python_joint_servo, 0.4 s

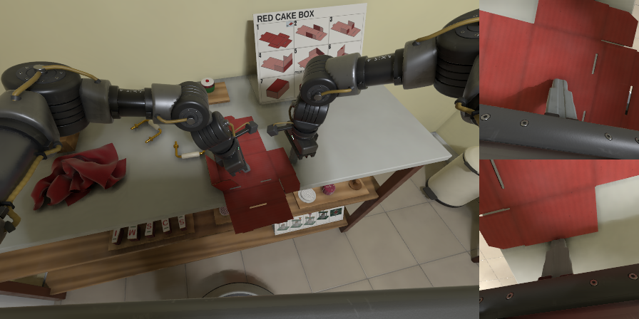R joints 96 21 -121 93 -60 4 59, 535 -190 12, -1 1 -100, 97 22 0, 0. L joints 83 11 -104 95 -50 -10 92, 503 -37 17, 10 -41 -91, -98 -22 -1, 0. Torso joints 742. Base. Camera 122 -4 588, 59 -2 -81, -4 -100 0
right.servo_j([1.671, 0.369, -2.111, 1.629, -1.055, 0.077, 1.027])
right.gripper.move(0.000)
left.servo_j([1.456, 0.196, -1.816, 1.663, -0.872, -0.175, 1.610])
left.gripper.move(0.000)
torso.move(0.742)
base.move(0.000, 0.000, 0.000)

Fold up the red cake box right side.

right.servo_j([1.645, 0.503, -2.075, 1.616, -0.900, 0.214, 0.903])
left.servo_j([1.450, 0.190, -1.831, 1.648, -0.857, -0.171, 1.601])
torso.move(0.741)
